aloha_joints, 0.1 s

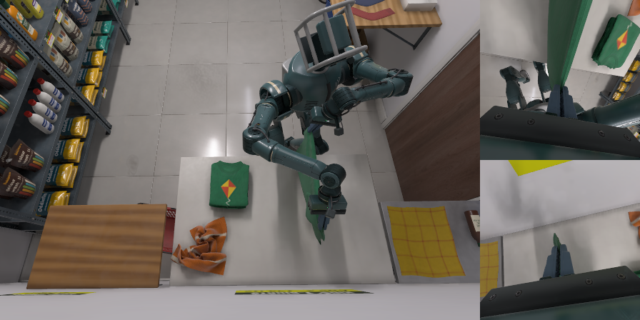R joints 127 45 -107 74 -96 86 -126, 605 -368 279, 50 -27 -82, -47 -88 1, 4. L joints 123 -9 -75 77 126 -89 68, 271 -182 276, -13 -26 -96, -44 -85 29, 3. Torso joints 267. Base. Camera 605 -670 1182, -36 17 -92, 47 88 -2
[2.141, -0.162, -1.308, 1.339, 2.208, -1.557, 1.183, 0.03, 2.220, 0.777, -1.874, 1.295, -1.683, 1.501, -2.208, 0.04, 0.267, 0.000, 0.000, 0.000]

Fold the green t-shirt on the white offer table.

[2.140, -0.161, -1.307, 1.339, 2.209, -1.556, 1.183, 0.00, 2.220, 0.777, -1.874, 1.296, -1.684, 1.500, -2.207, 0.00, 0.267, 0.000, 0.000, 0.000]
